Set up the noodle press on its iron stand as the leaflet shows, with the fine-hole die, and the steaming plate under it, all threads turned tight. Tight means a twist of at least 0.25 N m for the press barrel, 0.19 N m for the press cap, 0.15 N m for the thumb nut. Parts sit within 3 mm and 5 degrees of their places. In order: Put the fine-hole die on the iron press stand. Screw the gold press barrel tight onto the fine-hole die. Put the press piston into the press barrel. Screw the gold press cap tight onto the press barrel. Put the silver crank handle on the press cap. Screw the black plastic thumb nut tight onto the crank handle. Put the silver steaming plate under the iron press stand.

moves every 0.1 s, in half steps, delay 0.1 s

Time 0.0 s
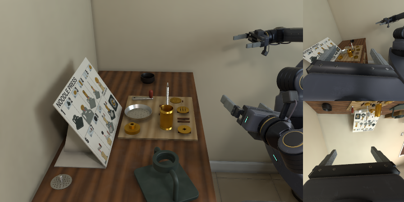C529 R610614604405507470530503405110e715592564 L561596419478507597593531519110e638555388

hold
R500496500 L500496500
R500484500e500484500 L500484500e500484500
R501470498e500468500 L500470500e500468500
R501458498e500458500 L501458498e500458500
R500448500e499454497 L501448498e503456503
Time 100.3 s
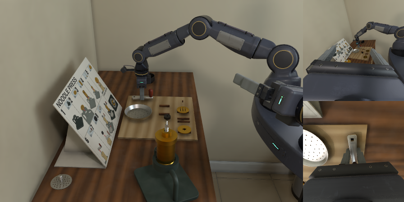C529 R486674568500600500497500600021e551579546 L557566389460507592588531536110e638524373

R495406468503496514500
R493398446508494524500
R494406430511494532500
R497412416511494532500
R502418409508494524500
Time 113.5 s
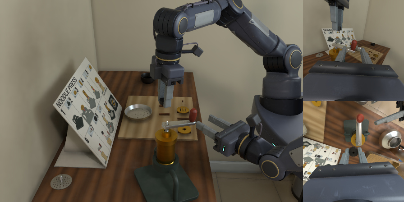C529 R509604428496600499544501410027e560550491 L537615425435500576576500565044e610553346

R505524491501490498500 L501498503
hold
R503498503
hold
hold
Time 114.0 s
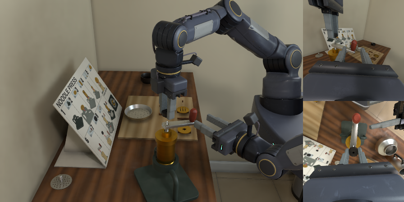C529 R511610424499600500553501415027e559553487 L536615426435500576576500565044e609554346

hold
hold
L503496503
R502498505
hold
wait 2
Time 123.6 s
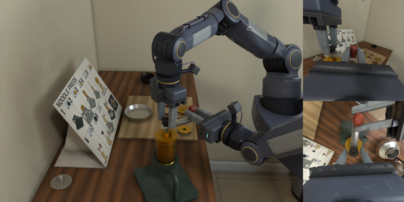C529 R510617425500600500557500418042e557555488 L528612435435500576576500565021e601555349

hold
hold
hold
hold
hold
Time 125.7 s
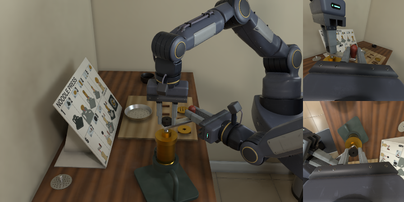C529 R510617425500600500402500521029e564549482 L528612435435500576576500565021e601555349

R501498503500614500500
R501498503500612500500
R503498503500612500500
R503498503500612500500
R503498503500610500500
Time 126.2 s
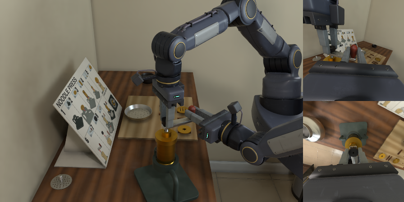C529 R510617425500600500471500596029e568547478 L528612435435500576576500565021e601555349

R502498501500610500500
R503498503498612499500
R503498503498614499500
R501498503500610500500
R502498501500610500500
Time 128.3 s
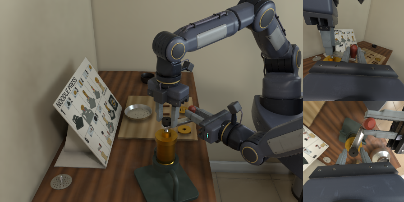C529 R511617425500600500579500438042e576546467 L528612435435500576576500565021e601555349

R500498504500416500500
R501498503500398500500
R503498503499388502500
R503498503498388499500
R503498503500390500500
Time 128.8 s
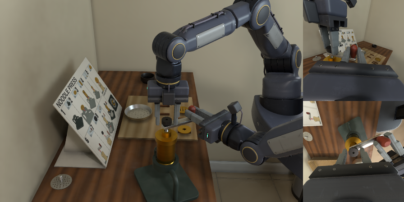C529 R510617425499600500599501513042e574546471 L528612435435500576576500565021e601555349

R501498503500390500500
R504498501500390500500
R501498503500390500500
R501498503500388500500
R503498503500390500500
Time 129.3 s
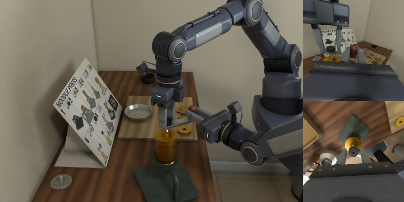C529 R510617425500600499537501593042e570546475 L528612435435500576576500565021e601555349

R504498501500390500500
R501500503499388502500
R501500503499390502500
R503498503500390500500
R503498503500388500500
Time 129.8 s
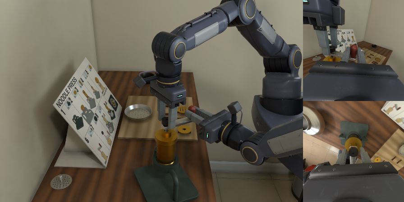C529 R510617425500600499438500578042e566547480 L528612435435500576576500565021e601555349

R501500503500388500500
R501498503500390500500
R503498503499388502500
R501498503499388502500
R501498503500388500500
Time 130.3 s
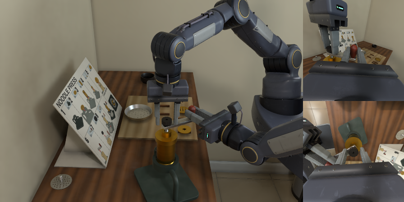C529 R511617425500600499401500485042e563550483 L528612435435500576576500565021e601555349

R501500503502388501500
R504498501499390502500
R504498501499388502500
R501498503500390500500
R503500503500390500500
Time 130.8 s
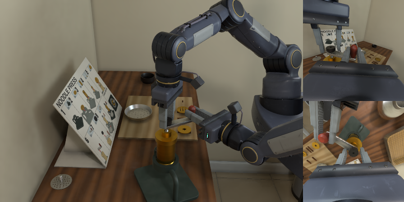C529 R510617425500600500465500406042e560552486 L528612435435500576576500565021e601555349

R501500503500392500500e484518513
R501498503500406500500
R501498503500428500478
R503498503499460502500
hold
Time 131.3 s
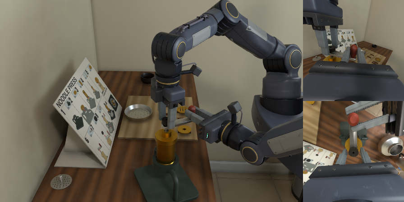C529 R510617425500600500552500414042e557555488 L528612435435500576576500565021e601555349

hold
hold
hold
R501498503500504500500
R501498503500528500500
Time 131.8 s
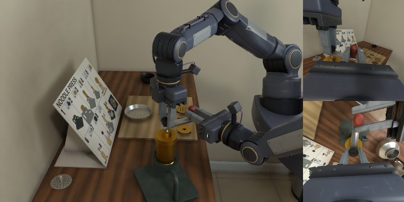C529 R510617425499600500556500417028e557555489 L528612435435500576576500565021e601555349

R501498503498556499500
R504498501498582499500
R504498501500602500500
R504498501500610500500 L502498501
R501498503498610499500
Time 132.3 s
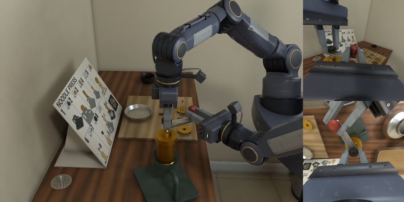C529 R511617425500600500490500400028e559553487 L528612435435500576576500565021e601555349

R501498503498612499500
R501498503500614500500
R504498501500612500500
R503498503500612500500
R503498503500610500500
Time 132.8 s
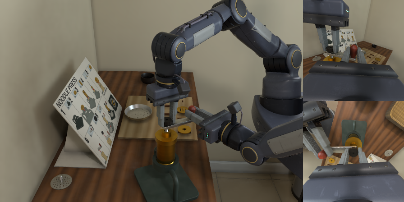C529 R510617425500600500408500460028e562551484 L528612435435500576576499565021e601555349

R503498503500612500500
R503498503500612500500
R503498503500610500500
R503498503500610500500
R503498503500612500500
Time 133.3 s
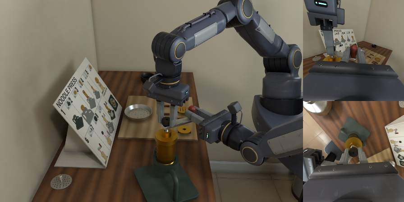C529 R510617425500600500419500559028e565548481 L528612435435500576576499565021e601555349

R503498503500614500500
R503498503500610500500
R503498503498610499500
R503498503498612499500
R503498503500612500500
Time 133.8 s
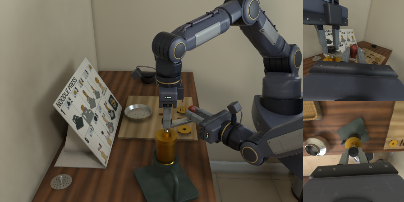C529 R510617425500600499512501599028e569546477 L528612435435500576576499565021e601555349

R504498501500612500500
R504498501500612500500
R503498503498610499500
R501498503498612499500
R501498503500610500500
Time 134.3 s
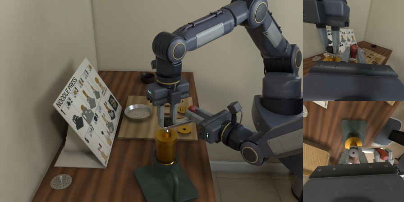C529 R510617425500600499593501537028e573546472 L528612435435500576576499565021e601555349

R503498503500610500500
R503498503500606500500
R503498503500592500500
R503498503500570500500
R503498503500540500500
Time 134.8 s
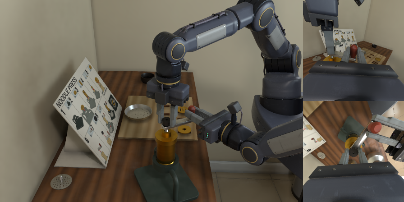C529 R510617425499600500584500446028e576546468 L528612435435500576576500565021e601555349

R501498503500514500500
hold
hold
R503498503500500500514
hold
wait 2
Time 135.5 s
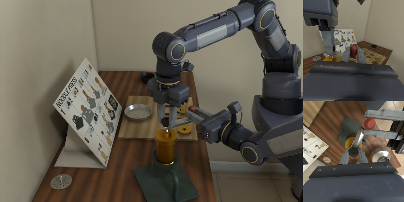C529 R510617425499600500577500437028e576546467 L528612435435500576576500565021e601555349

hold
hold
R501500503500496500500
R501500503500472500500
R501498503500444500500
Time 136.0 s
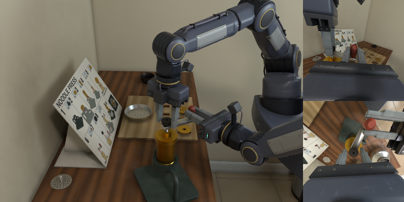C529 R510618425500600500580500440042e576547467 L528612435435500576576500565021e601555349

R501498503500418500500
R503498503500398500500
R503498503499392502500
R501498503499390502500
R501498503500392500500
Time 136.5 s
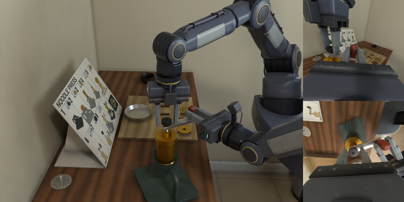C529 R511617425499600500597501522042e574546470 L528612435435500576576500565021e601555349

R502498501500390500500
R503498503500392500500
R503498503500390500500
R501498503500392500500
R502498501500392500500
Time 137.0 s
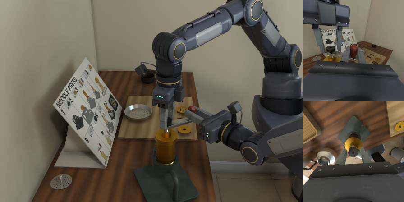C529 R510617425499600499531501595042e570546475 L528612435435500576576500565021e601555349

R503500503500390500500
R503500503500392500500
R503498503500388500500e480512518
R504498501500388500500
R501498503500392500500
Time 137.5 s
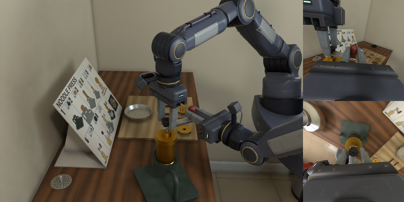C529 R511617425500600499433501574042e566548480 L528612435435500576576500565021e601555349

R501498503500390500500
R501498503499390502500
R501498503499390502500
R503498503499390502500
R503500503500388500500
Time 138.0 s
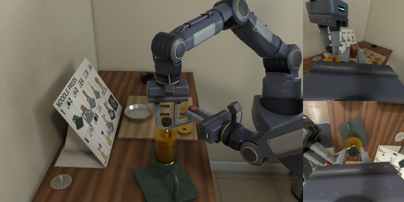C529 R511617425500600500404500470042e562550484 L528612435435500576576500565021e601555349

R501498503500388500500
R502498501500390500500
R503500503499390502500
R503500503499394502500
R501498503500410500500
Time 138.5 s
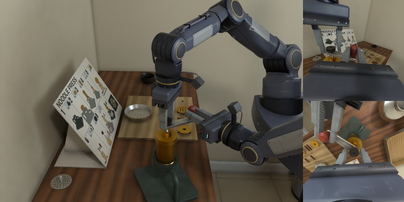C529 R511618425500600500468500405042e560552486 L528612435435500576576500565021e601555349

R501498503500430500477
R501498503500460500500
hold
R504498501
hold
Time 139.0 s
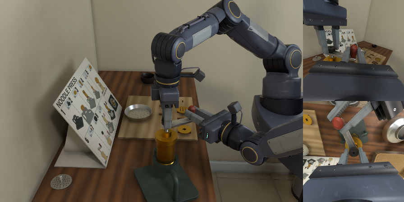C529 R510617425500600500511500401029e558554487 L528612435435500576576500565021e601555349

hold
R503498503499504502500
R503498503500528500500
R503498503500558500500
R503498503500586500500
R503498503500602500500
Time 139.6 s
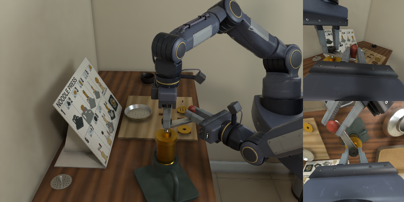C529 R510617425500600500488500401028e559553486 L528612435435500576576500565021e601555349

R503498503498608499500
R504498501500612500500
R504498501500614500500
R501498503500614500500
R503498503500612500490e505498493
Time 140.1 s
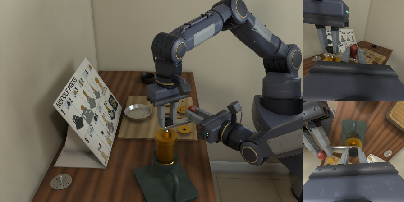C529 R511618425500600500409500458027e562550483 L528612435435500576576500565021e601555349

R503498503500614500500
R503498503498614499500
R503498503498612499500
R503498503500612500500
R503498503500614500500
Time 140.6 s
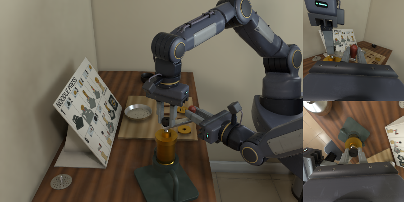C529 R510618425500600499419500559027e565549481 L528612435435500576576500565021e601555349

R504498501500614500500
R504498501500614500500
R504498501498596499500
R504498501498574499500
R504498500498544499500
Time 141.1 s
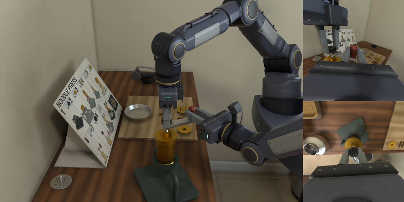C529 R510618425500600500506500600027e568547477 L528612434435500576576500565021e601555349

hold
hold
L500498506500500500521
hold
hold
hold
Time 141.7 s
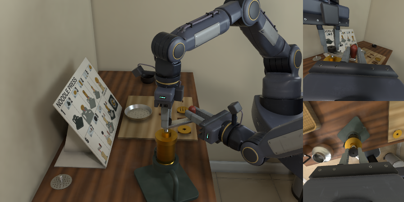C529 R510618425500600500525500597027e569547477 L528612434435500576576500565021e601555349

L500498504
R504498501
L504498500
L514498490
L526498478
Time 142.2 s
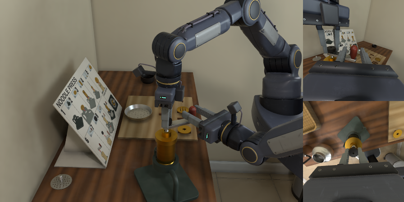C529 R510618425499600500525501597027e569547477 L528612434435500576576499565042e601555349

L536500462498500499500
L542504450494500498500
L539518429486500492500
R503498503500498500500 L532536414476498485500
R503498503500486500500 L522550408471496481500
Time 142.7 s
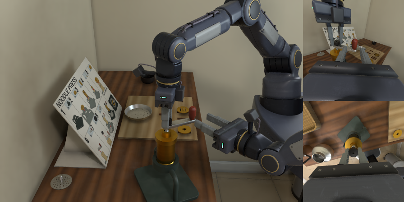C529 R510618425499600500525501597027e569547476 L537614421435506575576501566042e613548349

R503498503500470500500 L514558407468494477500
R503498503500456500500 L508556422471496481500
R503498503501446498500 L504552431476496485500
R503498503501442498500 L503540448483498489500
R503498503500442500500 L503530465488498493500
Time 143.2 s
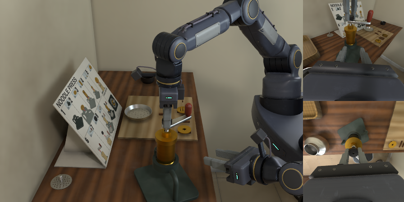C529 R510618425500600499494501600027e568547478 L540629398435536567573505568042e620541353

R503498503498442499500 L502516484
R503498503500442500500
R503498503500444500500
R503498503500444500500 L503498503
R503498503500442500500
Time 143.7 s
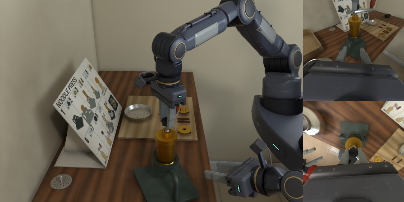C529 R510618425500600499443501582027e566548480 L540633393436541565573506568042e619542352

R503498503500442500500
R503498503500442500500
R503498503502444501500
R501498503502452501500
R500498504500464500500
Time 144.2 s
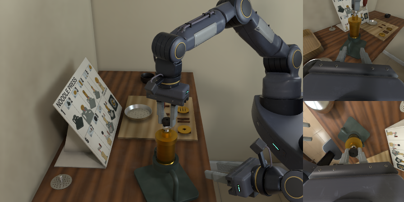C529 R511618424500600499408500540027e564549482 L540633393436541565573506568042e619542352

R502498505500480500500
hold
hold
R501498503500500500515
hold
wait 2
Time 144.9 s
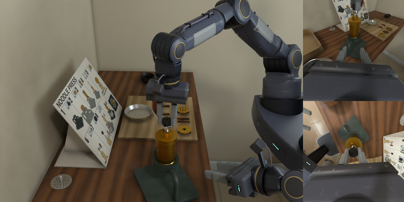C529 R510618425500600499403501523027e564549482 L540633393436541565573506568042e619542352

hold
hold
hold
hold
R503480503
R502458507499502502500
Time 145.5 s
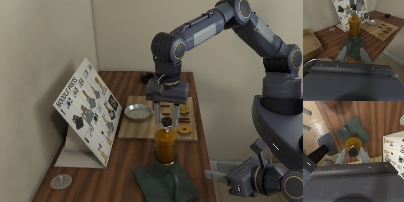C529 R510617425500600500403501523042e564549482 L540633393436541565573506568042e619542352

R494432521495504507500
R486418544492508514475
R475430572486512525500
R469452595482512532500
R471484606485512529500
